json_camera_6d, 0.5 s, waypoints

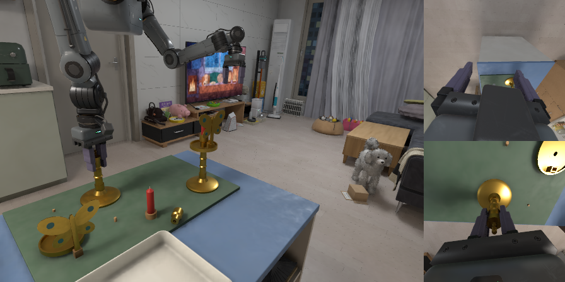R -343 70 719, -5 94 34, -47 28 -83, 26. L 101 -290 1166, -6 98 18, 65 17 -74, 94. Base. Camera 456, 5 -94 -34
{"right": {"position": [-0.343, 0.070, 0.719], "rotation": [0.879, 0.202, -0.432, -0.475, 0.283, -0.833], "gripper": 0.026}, "left": {"position": [0.101, -0.290, 1.166], "rotation": [0.759, -0.068, 0.647, 0.648, 0.173, -0.742], "gripper": 0.094}, "base": [0.000, 0.000, 0.000]}

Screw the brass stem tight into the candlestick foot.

{"right": {"position": [-0.343, 0.070, 0.719], "rotation": [-0.107, 0.338, -0.935, -0.993, -0.078, 0.085], "gripper": 0.018}, "left": {"position": [0.101, -0.290, 1.166], "rotation": [0.759, -0.068, 0.647, 0.648, 0.173, -0.742], "gripper": 0.094}, "base": [0.000, 0.000, 0.000]}
